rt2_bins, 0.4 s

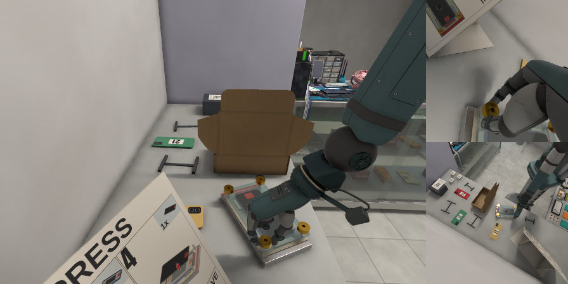R 429 328 51, 0 0 -100, 77 64 0, 9, tips 13 29 125, 17 63 126, 6 44 70. Base. Camera 291 636 452, 59 -64 -49, -73 -68 1

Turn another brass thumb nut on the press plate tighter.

0 128 128 128 128 128 128 213 121 117 131 131 138 131 128 128 128 128 128 128
